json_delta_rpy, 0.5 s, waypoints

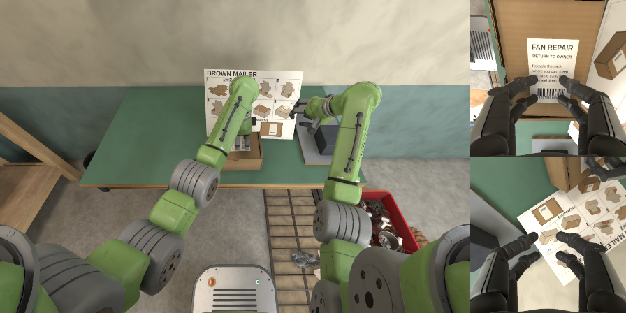R 640 -247 213, 60 26 -76, 28 82 50, 27, tips 19 -22 147, 18 21 146, -18 21 146, -18 -22 146. L 603 -28 106, 3 0 -100, 100 4 3, 33, tips 19 25 146, 18 -24 146, -18 -25 147, -18 25 147. Base. Head 0 54. Camera 106 -1 698, 58 0 -81, 0 -100 0

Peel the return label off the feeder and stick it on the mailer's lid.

{"right": {"position": {"x": -0.7, "y": -0.4, "z": 1.0}, "rotation": {"roll": 0.4, "pitch": -0.7, "yaw": 0.1}, "grip": 0.48, "thumb": {"thumb_x": 0.0, "thumb_y": -15.2, "thumb_z": 0.0}, "index": {"index_x": 0.0, "index_y": 17.2, "index_z": 0.0}, "middle": {"middle_x": 0.0, "middle_y": 16.3, "middle_z": 0.1}, "ring": {"ring_x": 0.0, "ring_y": -15.2, "ring_z": 0.0}}, "left": {"position": {"x": -0.4, "y": 9.3, "z": 43.7}, "rotation": {"roll": 0.0, "pitch": 0.1, "yaw": 0.0}, "grip": 0.47, "thumb": {"thumb_x": 0.0, "thumb_y": 13.0, "thumb_z": 0.0}, "index": {"index_x": 0.0, "index_y": -14.1, "index_z": 0.0}, "middle": {"middle_x": 0.0, "middle_y": -13.8, "middle_z": 0.0}, "ring": {"ring_x": 0.0, "ring_y": 13.6, "ring_z": -0.7}}, "base": {"forward": 0.4, "left": -0.1, "turn_left": 0.0}}
